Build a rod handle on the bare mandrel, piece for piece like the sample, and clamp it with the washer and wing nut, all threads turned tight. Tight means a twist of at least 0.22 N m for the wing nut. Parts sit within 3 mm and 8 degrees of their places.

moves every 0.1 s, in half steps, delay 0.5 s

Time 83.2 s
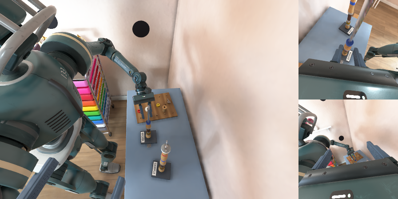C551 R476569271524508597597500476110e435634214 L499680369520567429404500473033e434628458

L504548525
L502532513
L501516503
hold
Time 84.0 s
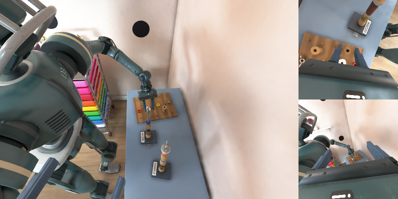C551 R476569271524508597597500476110e435634214 L503703395513587452404500473039e435628458

L498518499
L497536498
L497546498
L498548499
L498542499
L500532500
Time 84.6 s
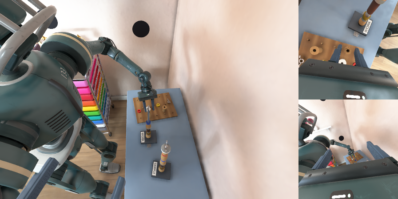C551 R476569271524508597597500476110e435634214 L503704395514587452404500473039e435629457

L500520500
L500510500
hold
hold
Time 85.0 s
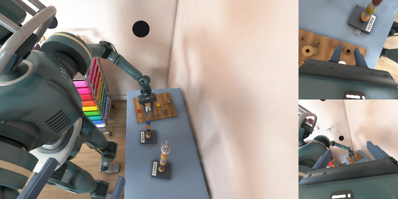C551 R476569271524508597597500476110e435634214 L503714395513587452404500473039e435635453

L500498500500500500461
hold
L500500500
hold
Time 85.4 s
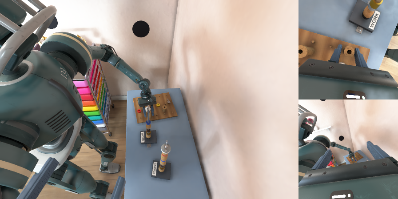C551 R476569271524508597597500476110e435634214 L503718395514587452404500473039e435637452

hold
hold
L500472500
L499440497
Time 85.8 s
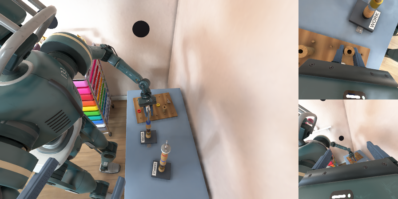C551 R476569271524508597597500476110e435634214 L503717395514586452404500473028e435637452

L499416490
L499402478
L497396468
L499396462
L495398460
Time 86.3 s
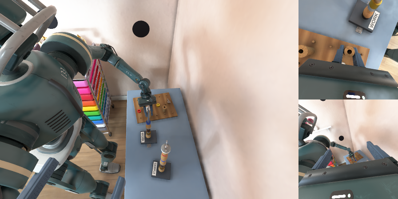C551 R476569271524508597597500476110e435634214 L503713395514587452404500473027e435633455

L496398459
L496400459
L496398459
L496400459
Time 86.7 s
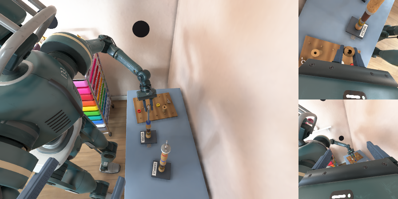C551 R476569271524508597597500476110e435634214 L502692390514587452404500473027e437623460

L496400459
L494400459
L495402460
L497424468
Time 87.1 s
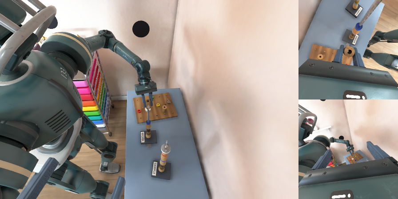C551 R476569271524508597597500476110e435634214 L500669381514587452404500473027e441619460

L499450478
L500472488
L499484495
L499494497
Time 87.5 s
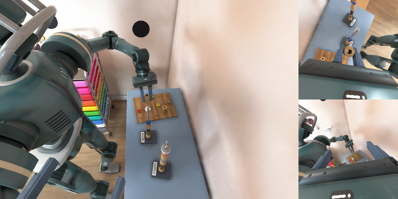C551 R476569271524508597597500476110e435634214 L499647372514587453404500473027e451621456

hold
hold
hold
hold
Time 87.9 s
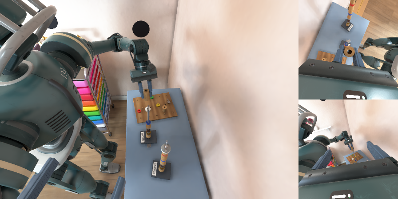C551 R476569271524508597597500476110e435634214 L498637368513587452404500473027e456621453

L504500489
L507500476
L509500468
L510502467
L509502473
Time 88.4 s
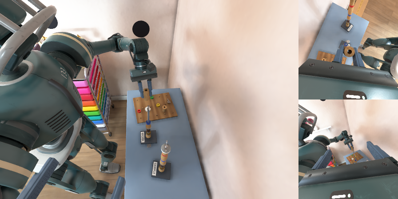C551 R476569271524508597597500476110e435634214 L498636368513587452404500473027e457621452

L506502482498500499500
L502506492
L500508496
L501512498
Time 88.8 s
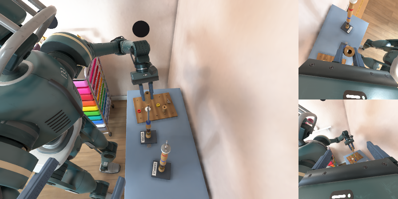C551 R476569271524508597597500476110e435634214 L500636362513587452404500473027e461624448

L500516500
hold
L499504502
hold
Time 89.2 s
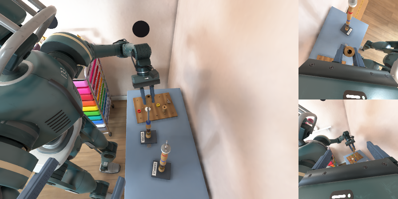C551 R476569271524508597597500476110e435634214 L501637359514587452404500473027e465626445

hold
L500526500
L500554500
L502576501
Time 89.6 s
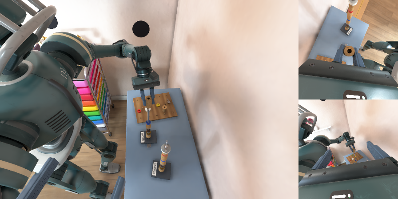C551 R476569271524508597597500476110e435634214 L501639359514586452404500473027e464627445

L502592501
L500598500
L502594501
L502570501
L502546501
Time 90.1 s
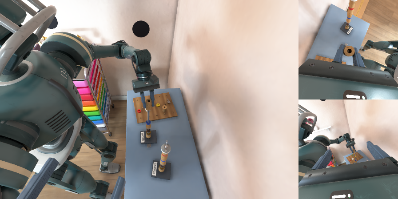C551 R476569271524508597597500476110e435634214 L501645359513587452404500473028e461628446

L502528501
L502516501502500501500
L502506501
hold
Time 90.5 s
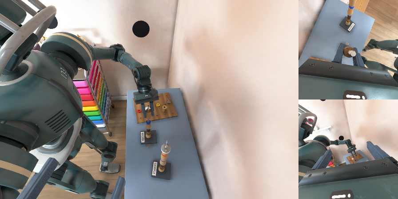C551 R476569271524508597597500476110e435634214 L501668359513586451404500473028e453635447

L502500501
hold
L502500501500500500510
hold
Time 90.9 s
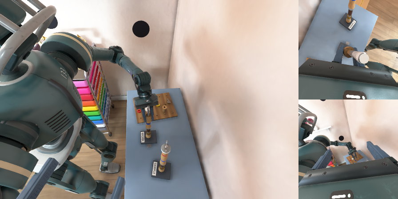C551 R476569271524508597597500476110e435634214 L501673359513587452404500473027e452636447

hold
hold
L498498499
hold
hold
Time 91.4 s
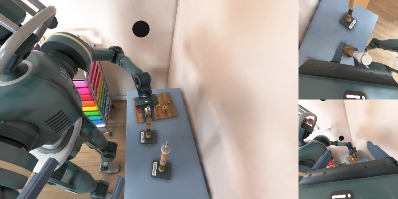C551 R476569271524508597597500476110e435634214 L501673359513587452404500474037e452636447

L494486522
L487476546
L481482570502500501500
L475498583504500500500
L475532580506502501500
L474562573508502502500
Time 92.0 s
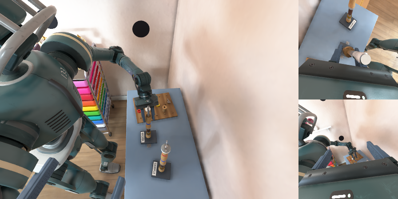C551 R476569271524508597597500476110e435634214 L501672361513587452404500473037e451635448

L473576570510502503500
L473576570510502503497
L473576570510500503500
L474576568511500502500
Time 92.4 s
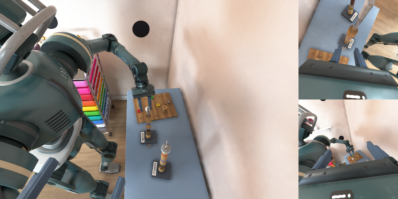C551 R476569271524508597597500476110e435634214 L497671375513588454404501473037e443624457

L475578567512502503500
L477578560511502504500
L486566540
L491552520
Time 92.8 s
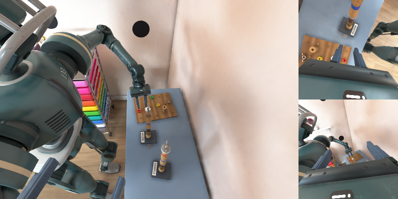C551 R476569271524508597597500476110e435634214 L490689392510591460403500475034e435612463

L495532509
L499514502
L502504501
hold
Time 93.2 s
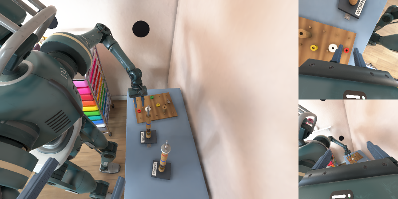C551 R476569271524508597597500476110e435634214 L486704404508594466403499476034e433612463

hold
L499522497
L499544495
L499550497
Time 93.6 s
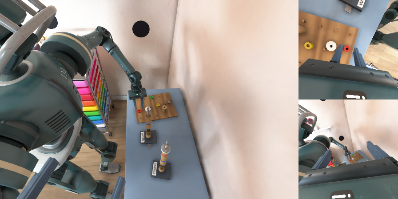C551 R476569271524508597597500476110e435634214 L486710406508594467403500475034e433616463

L500542500
L499526502
L500510500
L500504500
hold
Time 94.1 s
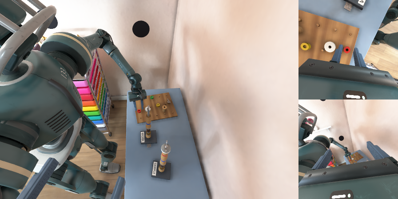C551 R476569271524508597597500476110e435634214 L486717405508594466403500475034e432623460

hold
L500498500500500500466
hold
L500500500
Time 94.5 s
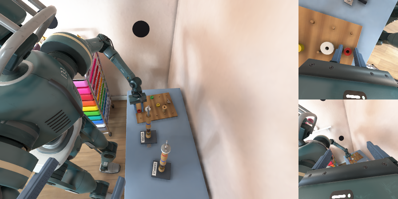C551 R476569271524508597597500476110e435634214 L486721405508594466403500475034e432625459

hold
hold
hold
L500474500
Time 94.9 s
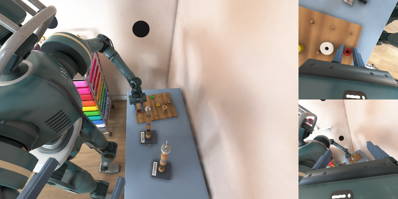C551 R476569271524508597597500476110e435634214 L486722405508594467403500475024e432626459

L501446498
L506424490
L509410477500500500500
L512406463
L514410455
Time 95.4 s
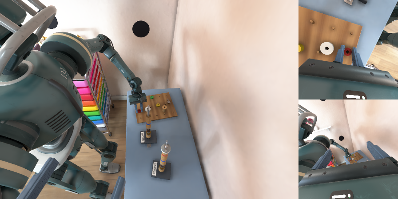C551 R476569271524508597597500476110e435634214 L486719405508594466403500475024e432624460

L517412450500498500500
L516412449
L516412449
L516412449
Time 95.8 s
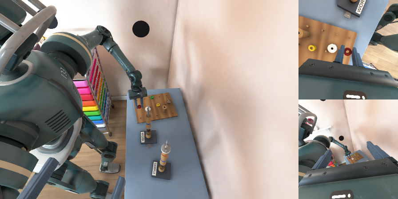C551 R476569271524508597597500476110e435634214 L487703402508594467403500475024e433615463

L516412449
L516414449497498501500
L517412450
L516412449
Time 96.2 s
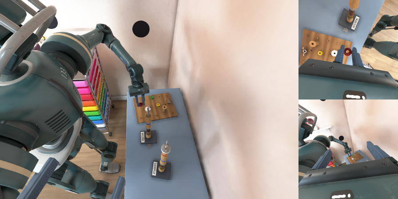C551 R476569271524508597597500476110e435634214 L490683391509594468403500475024e436612463

L516412449
L514418452
L512438463
L507460476
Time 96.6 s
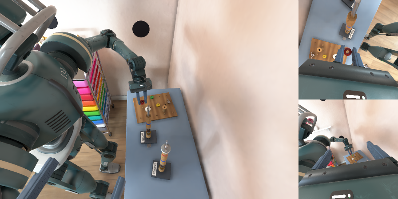C551 R476569271524508597597500476110e435634214 L493664380509594467403500474024e443619460

L504476486
L502486492
hold
hold
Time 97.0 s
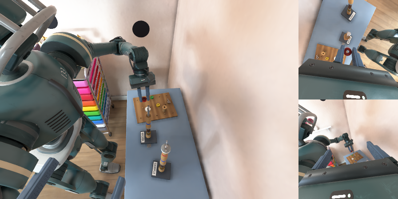C551 R476569271524508597597500476110e435634214 L496645369509594467403500474024e458625450

L500500500
hold
hold
L506500490
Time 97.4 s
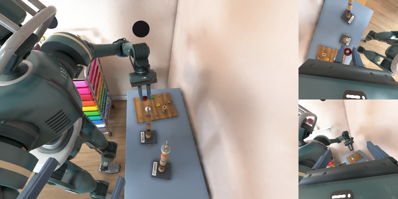C551 R476569271524508597597500476110e435634214 L497640367509594467403500474024e465625445

L511500476
L515502470
L515502470
L514502476
L510502483e514494487
L505504491e507488500
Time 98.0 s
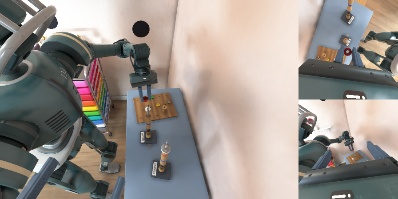C551 R476569271524508597597500476110e435634214 L498640364509594467403500474024e467626443

L502508497e500490507
L500514500e494498506
L500516500e494502503
hold
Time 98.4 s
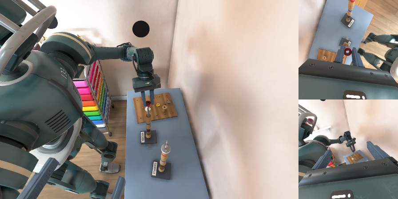C551 R476569271524508597597500476110e435634214 L501641359509594467403500474024e471627438

hold
hold
hold
L500522500
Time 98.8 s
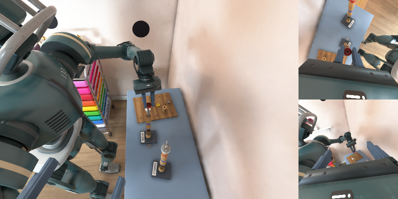C551 R476569271524508597597500476110e435634214 L501643358509594467403500474024e472625439

L500544500
L502564501
L502572501
L502558501
L502538501
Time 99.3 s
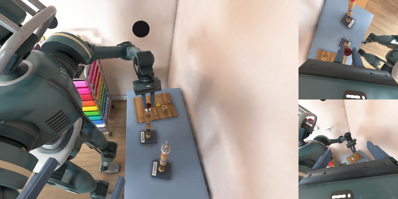C551 R476569271524508597597500476110e435634214 L501643358509594467403500474024e471626439

L502522501
L502514501
L502508501
hold
